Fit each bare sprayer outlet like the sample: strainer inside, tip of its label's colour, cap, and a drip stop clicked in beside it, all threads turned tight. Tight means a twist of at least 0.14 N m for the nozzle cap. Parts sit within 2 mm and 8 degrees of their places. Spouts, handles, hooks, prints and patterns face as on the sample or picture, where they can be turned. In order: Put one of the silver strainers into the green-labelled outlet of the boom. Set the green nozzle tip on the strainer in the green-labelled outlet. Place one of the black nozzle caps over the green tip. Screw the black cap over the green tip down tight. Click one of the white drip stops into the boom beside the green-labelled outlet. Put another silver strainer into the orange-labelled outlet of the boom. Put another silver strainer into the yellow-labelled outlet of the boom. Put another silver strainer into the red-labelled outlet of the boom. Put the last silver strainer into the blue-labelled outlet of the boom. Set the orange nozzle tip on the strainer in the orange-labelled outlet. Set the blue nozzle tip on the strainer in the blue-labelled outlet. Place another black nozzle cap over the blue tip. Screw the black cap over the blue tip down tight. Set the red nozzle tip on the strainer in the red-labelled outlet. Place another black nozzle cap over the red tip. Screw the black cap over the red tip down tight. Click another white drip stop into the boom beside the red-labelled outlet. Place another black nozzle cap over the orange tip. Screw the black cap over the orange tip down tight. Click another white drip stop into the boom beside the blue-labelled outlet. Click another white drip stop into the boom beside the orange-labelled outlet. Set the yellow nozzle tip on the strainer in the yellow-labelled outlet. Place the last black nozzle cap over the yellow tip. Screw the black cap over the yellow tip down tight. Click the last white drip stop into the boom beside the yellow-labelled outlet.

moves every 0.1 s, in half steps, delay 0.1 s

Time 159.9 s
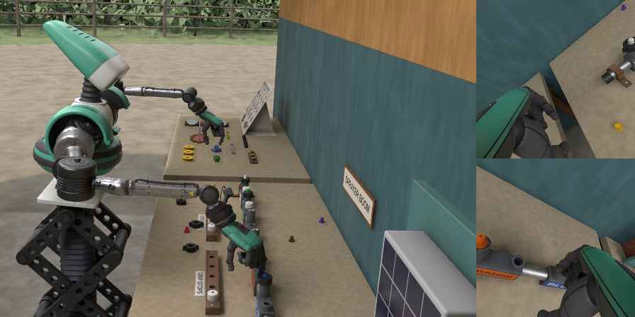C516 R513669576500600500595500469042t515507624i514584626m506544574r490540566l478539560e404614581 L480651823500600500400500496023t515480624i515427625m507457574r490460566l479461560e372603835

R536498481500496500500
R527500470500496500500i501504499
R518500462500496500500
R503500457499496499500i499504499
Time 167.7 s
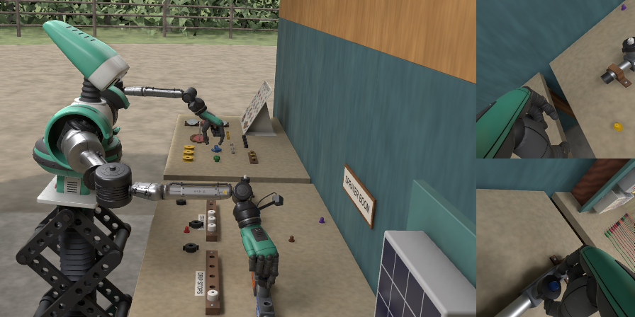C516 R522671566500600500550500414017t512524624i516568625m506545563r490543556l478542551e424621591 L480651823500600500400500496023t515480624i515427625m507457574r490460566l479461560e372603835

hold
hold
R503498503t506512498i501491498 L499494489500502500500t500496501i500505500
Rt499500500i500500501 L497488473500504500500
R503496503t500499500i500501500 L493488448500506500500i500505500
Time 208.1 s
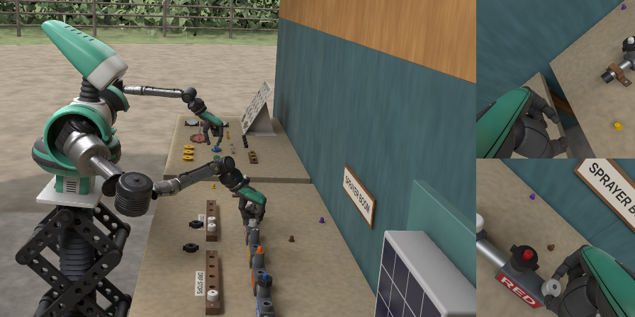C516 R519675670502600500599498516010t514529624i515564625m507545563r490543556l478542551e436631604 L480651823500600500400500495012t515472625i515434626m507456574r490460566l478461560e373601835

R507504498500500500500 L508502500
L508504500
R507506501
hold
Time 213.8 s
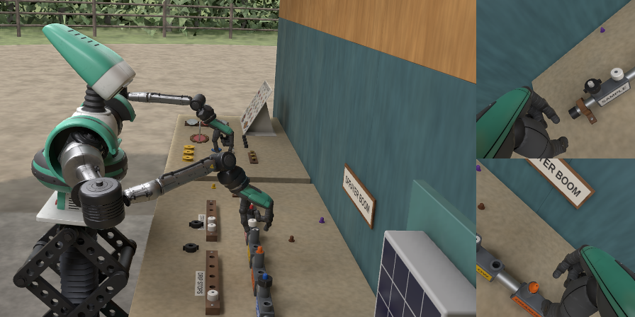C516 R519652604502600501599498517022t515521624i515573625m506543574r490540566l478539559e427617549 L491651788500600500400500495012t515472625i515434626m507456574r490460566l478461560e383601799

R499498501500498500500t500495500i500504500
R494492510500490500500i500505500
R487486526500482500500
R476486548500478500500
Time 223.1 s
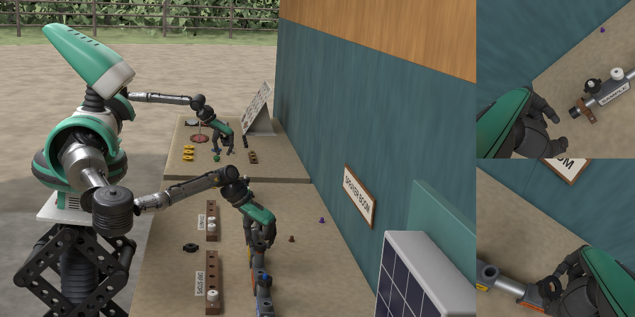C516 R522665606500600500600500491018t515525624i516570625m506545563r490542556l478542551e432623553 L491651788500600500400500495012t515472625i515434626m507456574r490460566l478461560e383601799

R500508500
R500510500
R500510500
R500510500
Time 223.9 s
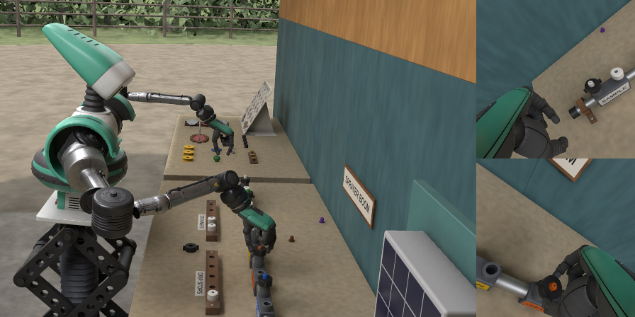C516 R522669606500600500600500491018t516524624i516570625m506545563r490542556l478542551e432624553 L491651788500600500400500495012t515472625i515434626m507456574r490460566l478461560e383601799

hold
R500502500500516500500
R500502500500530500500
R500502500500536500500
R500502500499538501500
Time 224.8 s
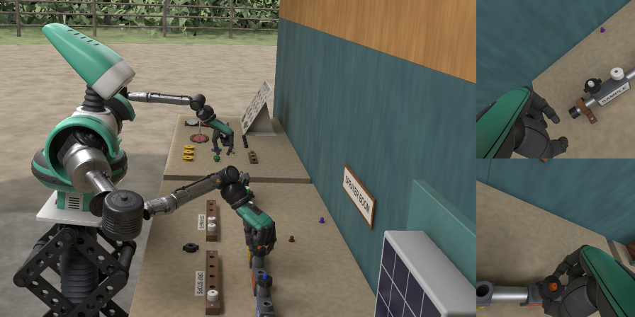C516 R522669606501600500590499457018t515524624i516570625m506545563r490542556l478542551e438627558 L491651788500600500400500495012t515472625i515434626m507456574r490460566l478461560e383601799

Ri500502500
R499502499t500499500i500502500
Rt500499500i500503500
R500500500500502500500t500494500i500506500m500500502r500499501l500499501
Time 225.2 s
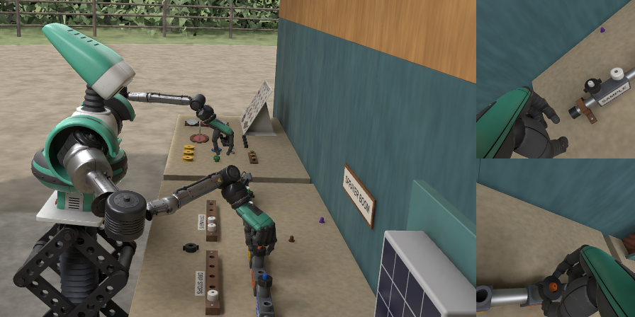C516 R522669606500600500589499454021t515522624i515572625m506545563r490542556l478542551e438628558 L491651788500600500400500495012t515472625i515434626m507456574r490460566l478461560e383601799

Rt500489500i500511500m500499506r500497503l500500503
Rt500486500i500512500r500498506l500499504
Rm500500506l501498506
Rm500500506
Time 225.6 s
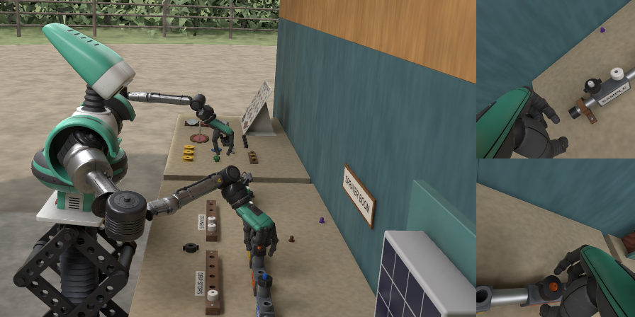C516 R522669606500600500588500453035t515513624i515582625m506544568r490540559l478542553e438628558 L491651788500600500400500495012t515472625i515434626m507456574r490460566l478461560e383601799

Rr500500502l500499502
Rr500500502l500500502
Rr500500502
R496500499500498500500m500500501r500500502
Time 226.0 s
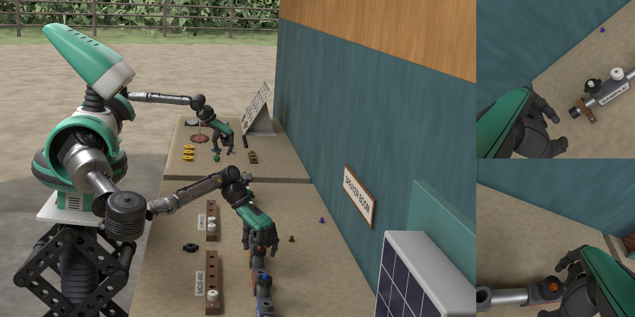C516 R522669606500600500588500453043t515507624i515586625m506544573r490540563l478540558e438628558 L491651788500600500400500495012t515472625i515434626m507456574r490460566l478461560e383601799

R476498494501494501500r500500502
R454496489501490501500r500500502l501499501
R448496489500488500500e458472466
R454500491500488500500
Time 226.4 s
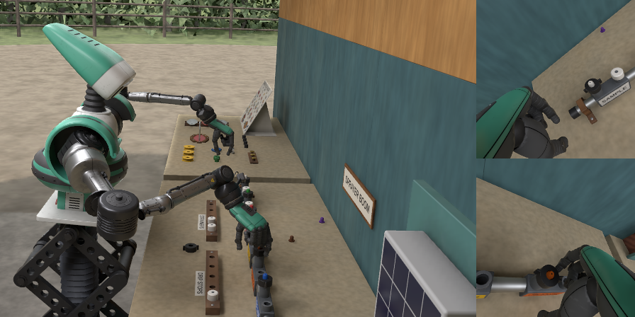C516 R516669605500600500590500457043t515507624i515586625m506544574r490540566l479539560e434626555 L491651788500600500400500495012t515472625i515434626m507456574r490460566l478461560e383601799

R460500500500486500500
R464500511500486500500
R470500522500488503500i499498500
R479500530500488503500
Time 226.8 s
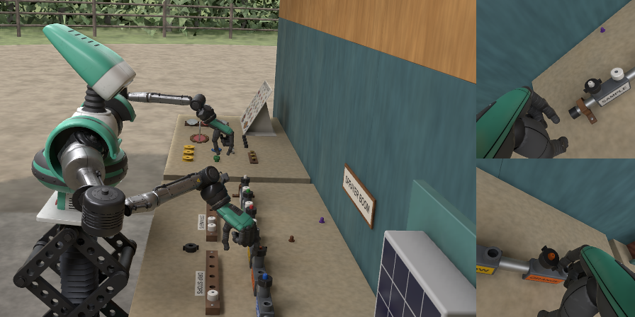C516 R508669605501600500594499466044t515507624i515588625m506544574r490540566l479539560e427622550 L491651788500600500400500495012t515472625i515434626m507456574r490460566l478461560e383602799

R492500533500486500500
R503500535500486500500
R516500530500486500500i501498500
R525500523500488500500
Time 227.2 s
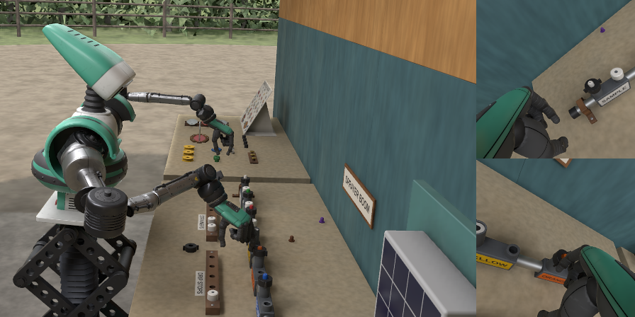C516 R507669612500600500597500475044t515506624i514587625m506544574r490540566l479539560e429623551 L491651788500600500400500495012t515472625i515434626m507456574r490460566l478461560e383602799

R533500511500488500500
R537500501501486499500i501501501
R538500488501486499500i501503501
R534500477500488500500
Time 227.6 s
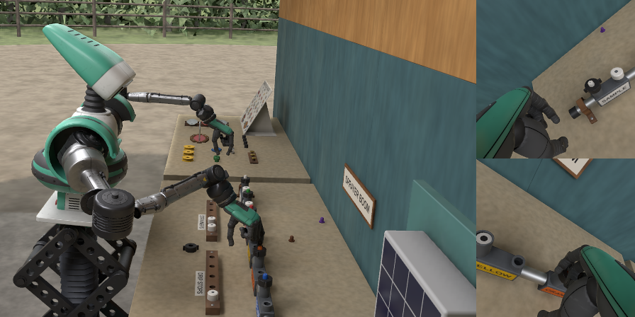C516 R514669614500600500599500485042t515507624i515583626m506544574r490540566l479539560e432625553 L491651788500600500400500495012t515472625i515434626m507456574r490460566l478461560e383602799

R526500467500488500500i500504500
R516500458500488500500i499504499
R503502454500488500500i499503499
R492502455500488500500
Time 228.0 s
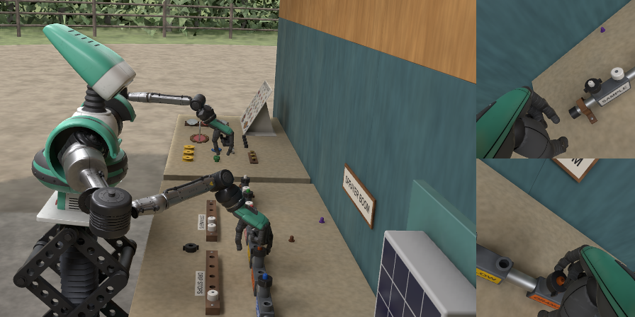C516 R519669607500600500600500494044t515507624i516587626m506544574r490540566l479539560e431624552 L491651788500600500400500495012t515472625i515434626m507456574r490460566l478461560e383602799

R479500460500488500500i499501500
R470500468500488500500
R465500479501488499500
R461502492500488500500i499498500
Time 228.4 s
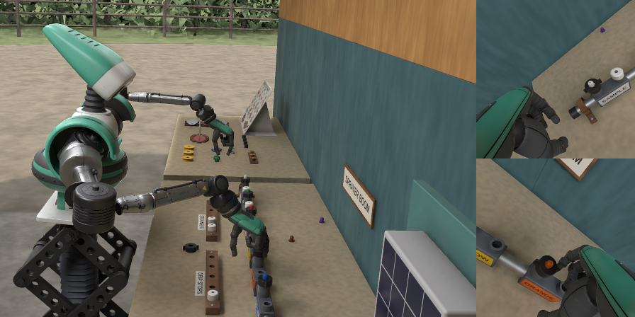C516 R514670600500600500600500503045t515507624i515590625m506544574r490540566l479539560e423619548 L491651788500600500400500495012t515472625i515434626m507456574r490460566l478461560e383602799

R462502504500488500500i499497500
R467500513500486500500i499496500
R476500524501486501500i500495500
R485500532501486501500
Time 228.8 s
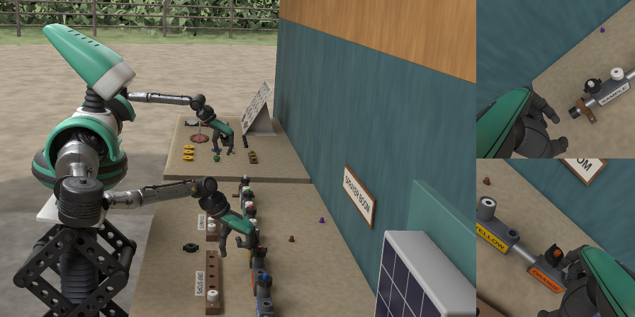C516 R507670601501600500599500513045t515507624i514589625m506544574r490540566l479539560e416615545 L491651788500600500400500495012t515472625i515434626m507456574r490460566l478461560e383602799

R498500536500488500500i501496500
R510500533500488500500
R521500527500486500500i501498500
R531500519500486500500i501500500
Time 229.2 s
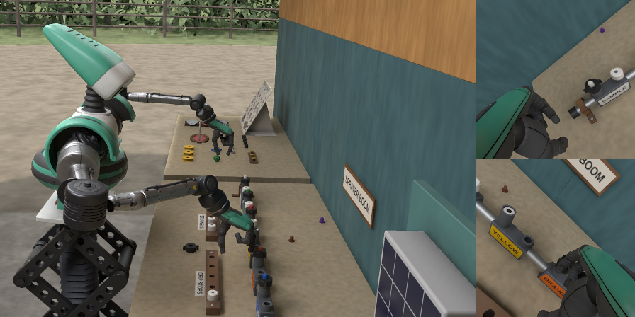C516 R507670608500600500598500522042t515507624i514584625m506544574r490540566l479539560e419617546 L491651788500600500400500495012t515472625i515434626m507456574r490460566l478461560e383602799

R537500509500486500500i501501500
R540500498500486500500i501503500
R537500485500488500500i501504501
R534500474500488500500i500505500
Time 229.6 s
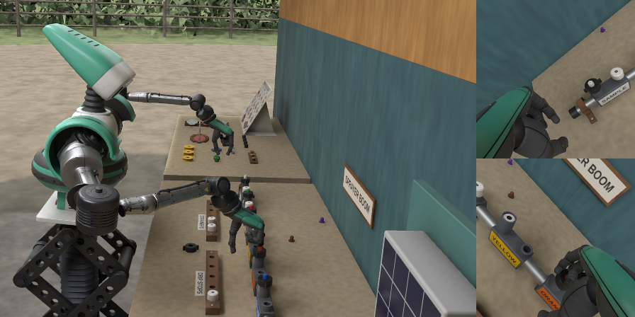C516 R515670609500600500595500532042t515507624i516583625m506544574r490540566l479539560e425621549 L491651788500600500400500495012t515472625i515434626m507456574r490460566l478461560e383602799

R526500462501488499500i499504500
R516500455501488499500
R501500453499488499500
R492500461499490499500i499500500
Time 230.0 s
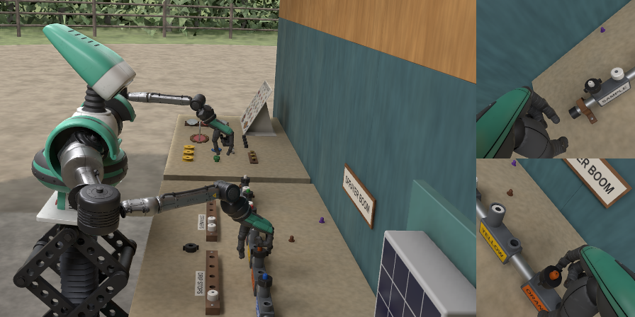C516 R519670602500600500592500540044t515507624i516588625m506544574r490540566l479539560e425621549 L491651788500600500400500495012t515472625i515434626m507456574r490460566l478461560e383602799

R493500475500494500500
hold
R499500499i499498500
Ri499497500
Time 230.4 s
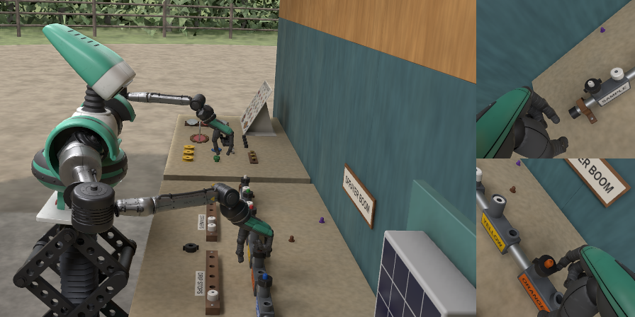C516 R518670598500600500590500544045t515507624i515590625m506544574r490540566l479539560e422619548 L491651788500600500400500495012t515472625i515434626m507456574r490460566l478461560e383602799

Ri499496500
hold
R499500499
R496500499i500496500
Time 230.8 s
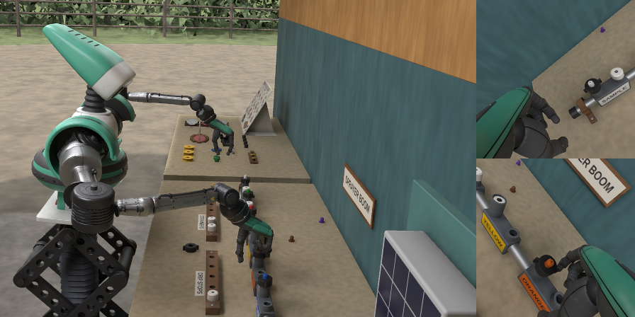C516 R518670598500600500590500544044t515507624i514588625m506544574r490540566l479539560e422619547 L491651788500600500400500495012t515472625i515434626m507456574r490460566l478461560e383602799

hold
R499500499
hold
Ri500495501
R506500508t500506500i501498500e510498504
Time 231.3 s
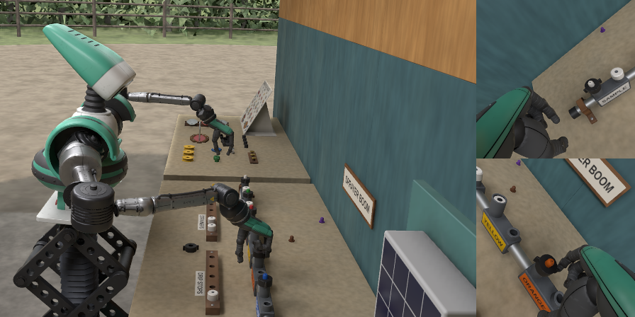C516 R518670597500600500590500544044t515507624i514588625m506544574r490540566l479539560e422619547 L491651788500600500400500495012t515472625i515434626m507456574r490460566l478461560e383602799

R518500524t500511500i501499500
R523500537t501503500i501497500
R518502537t501509500i501488500m500500498r500501498l500500498
R509500529t500499500i500497500m500500501r500501500l500500499
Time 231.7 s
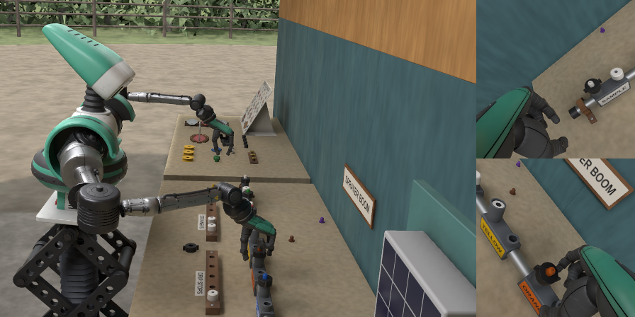C516 R521671602500600500590500544036t515514624i515586625m506544574r490540566l479539560e426620549 L491651788500600500400500495012t515472625i515434626m507456574r490460566l478461560e383601799

R502498518t500503500i500495500m500500501
R499498510t500498500m500500501r500500501l500500501
Rt500508499i500489499m500500498r500500499l500501500
Rt500501500i500498500m500500499r500499500l500500501
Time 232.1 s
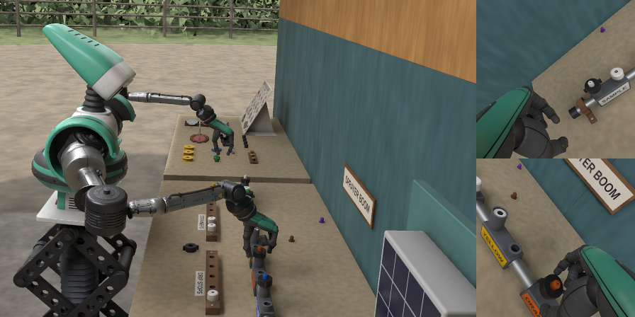C516 R522671606500600500590500544031t515515624i515579625m506543575r490541566l479539559e429622551 L491651788500600500400500495012t515472625i515434626m507456574r490460566l478461560e383601799

Rt500503500i500498500
Rt501508499i501492499m500500499r500500499l500500499
R500498500t501518497i502482497m500500497r500500497l501500497
Rt501522495i502478495
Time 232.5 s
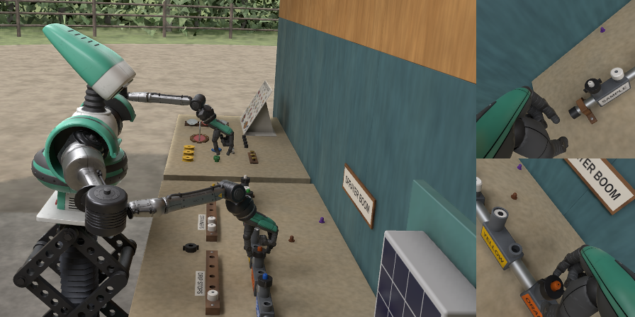C516 R522671606500600500590500544024t515520624i515574625m506543573r490540566l479539560e429622551 L491651788500600500400500495012t515472625i515434626m507456574r490460566l478461560e383601799

Ri502480494m500500497r500500497l501501497
Rt501520495i502478494m500500497r500500497
Rm500500497l500500498
Ri503478494m500500497r500500497l500500498
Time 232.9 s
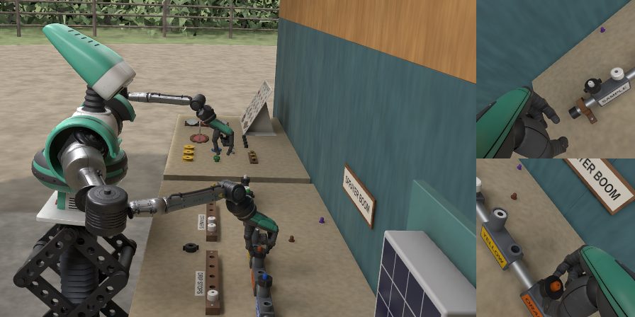C516 R522671606500600500590500544017t516525624i515570625m506544569r490540561l479540556e429622551 L491651788500600500400500495012t515472625i515434626m507456574r490460566l478461560e383601799

Rt501520494m500500497l500500498
hold
Rm500500497r500501498l500501498
R500500500500502500500
R500500500500514500500
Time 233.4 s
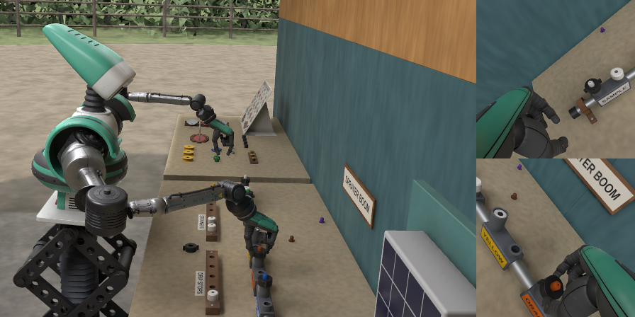C516 R522671606500600500590500544017t516525624i515571625m506544565r490541558l479540553e429622551 L491651788500600500400500495012t515472625i515434626m507456574r490460566l478461560e383601799

R500500500500530500500m500501499r499501499l500501499
R499500499500538500500
R500500497500538500500
R500500497500538500500t504520494r500501499
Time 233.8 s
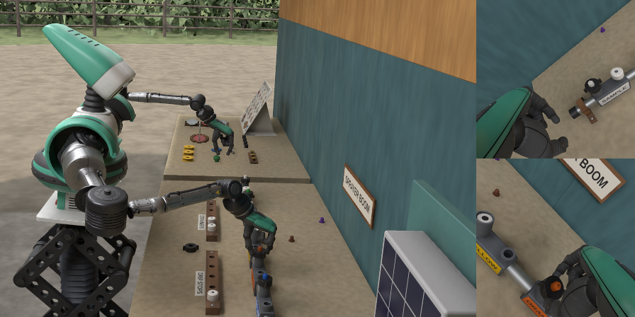C516 R522671607500600500597500524017t513525624i516570625m506544563r490541557l478542552e429622551 L491651788500600500400500495012t515472625i515434626m507456574r490460566l478461560e383601799

R500500497499540501500
R500500497499540501500
R500500497500540500500
R500500497500538500500t507521494r500501499l500500499
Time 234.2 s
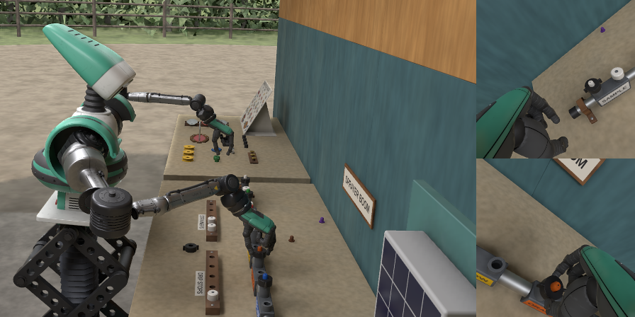C516 R522671607500600500600500497017t512525624i516570625m506544563r490542556l478542551e431624552 L491651788500600500400500495012t515472625i515434626m507456574r490460566l478461560e383601799

R499500499499538501500
R499498499499530501500
R499500499500520500500
R499500499500514500500t509521494
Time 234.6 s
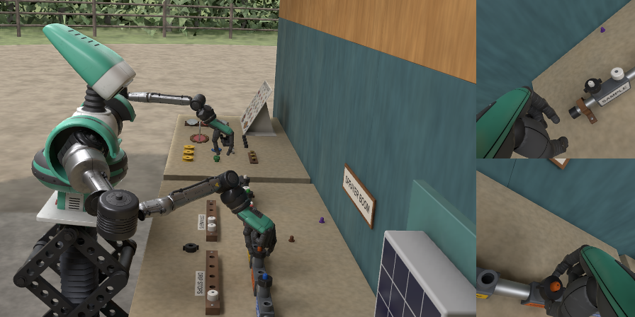C516 R522671606500600500596500474017t511525624i517570625m506544563r490543556l478542551e434626555 L491651788500600500400500495012t515472625i515434626m507456574r490460566l478461560e383601799

R499498499500514500500
R499500499499514501500
R499500499499514501500t510521494
R499498501500512500500
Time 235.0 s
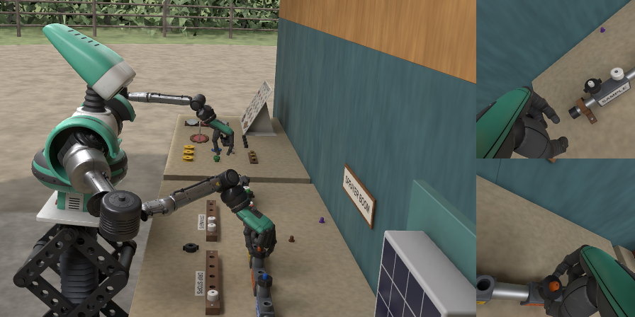C516 R522671606500600500593500465017t513525624i516569625m506544563r490543556l478542551e436627556 L491651788500600500400500495012t515472625i515434626m507456574r490460566l478461560e383601799

R500498503500512500500
R502498504500514500500
R502498504500514500500e512498508
R502498504500514500500t510521494i501481494
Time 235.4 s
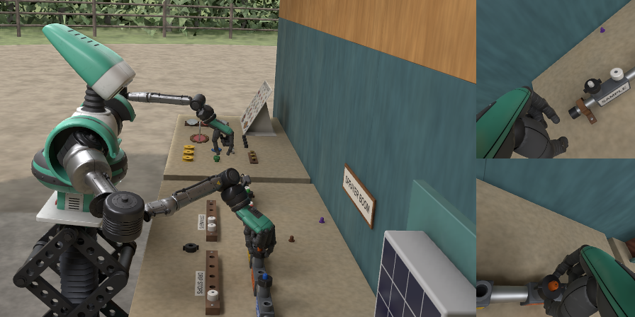C516 R522671606500600500590500456017t512525624i516569625m506544563r490543556l478542551e437628557 L491651788500600500400500495012t515472625i515434626m507456574r490460566l478461560e383601799

R500500503500512500500
R502500504500508500500
Rt512521494
hold
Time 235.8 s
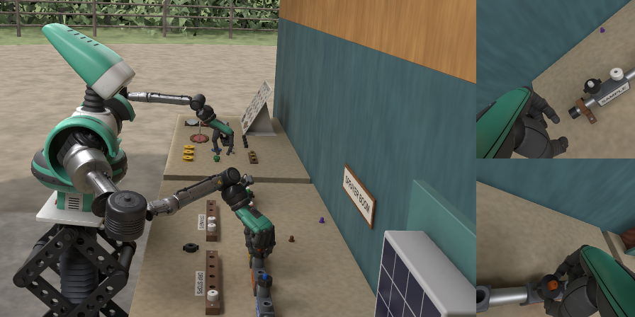C516 R522671605500600500587500450016t513525624i515568625m506544563r490543556l478542551e439628558 L491651788500600500400500495012t515472625i515434626m507456574r490460566l478461560e383601799

hold
R503498508t505511498i501491498
R503496508t499500500i500500501
Rt500499500i500501500
R503496505t501498500i500501500
R502496504t502498500i500501499
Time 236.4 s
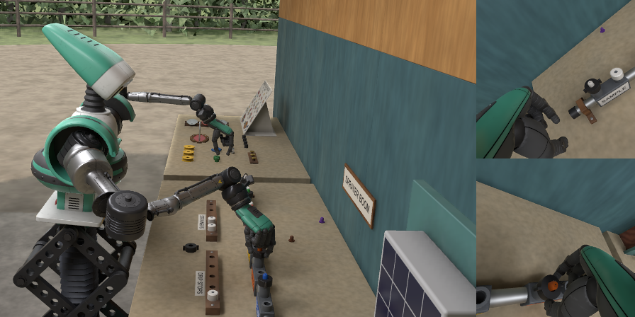C516 R522671606500600500586500450019t511523624i514570626m506544563r490543556l478542551e439628559 L491651788500600500400500495012t515472625i515434626m507456574r490460566l478461560e383601799

R500492503t502498500i500502500
R500482500t502494500i500506500m500499504r500499504l500499503
R497470497t502499500i501502500m500499506
R486458485500498500500i501500500m500500506r500499503
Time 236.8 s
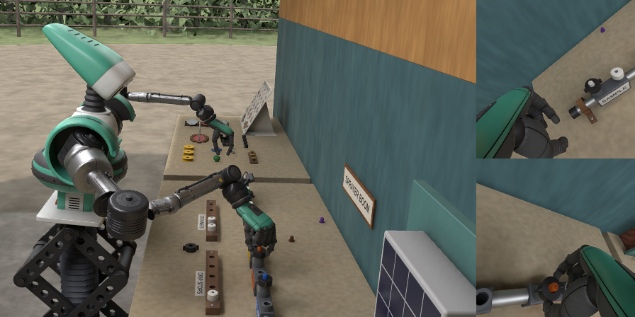C516 R522669606500600500587500450023t513520624i514573625m506544564r490543556l478541551e439627559 L491651788500600500400500495012t515472625i515434626m507456574r490460566l478461560e383601799

R470454468500496500500m500500506r500497504l501498503
R449470446500494500500m500500505r500498504l501498503
R432496429500492500500l501499503
R426516421501492501500m500500502r500500502l501499503
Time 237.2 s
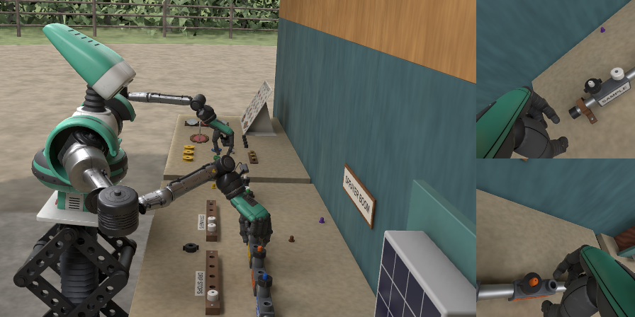C516 R517661600500600500588500452023t514520624i515573625m506543572r490540562l478539555e432623553 L491651788500600500400500495012t515472625i515434626m507456574r490460566l478461560e383601799

R426526424501490501500r500500502l500500502
R431534428501490501500m500500501r500500502l500500502
R435542432500490500500r500500502
R444546442500490500500l500500501
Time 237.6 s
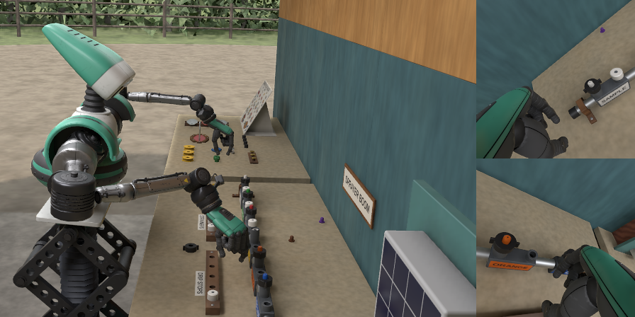C516 R501666584500600500591500458023t514520624i515573625m506543574r490540564l478539558e410609543 L491651788500600500400500495012t515472625i515434626m507456574r490460566l478461560e383601799

R456546453501490501500
R470538468501492501500
R483528480500494500500
R491516492e492502500
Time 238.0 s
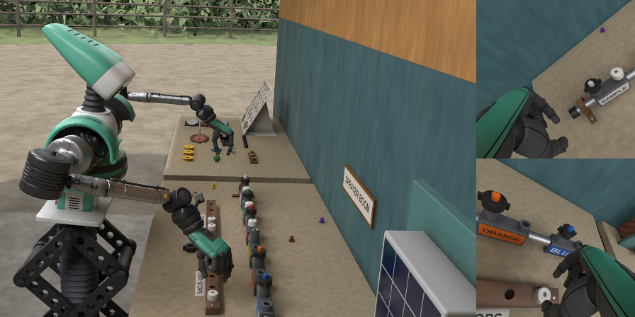C516 R492675574500600500594500465023t514520624i515573625m506543574r490540566l478539559e398598543 L491651788500600500400500495012t515472625i515434626m507456574r490460566l478461560e383601799

hold
hold
hold
hold
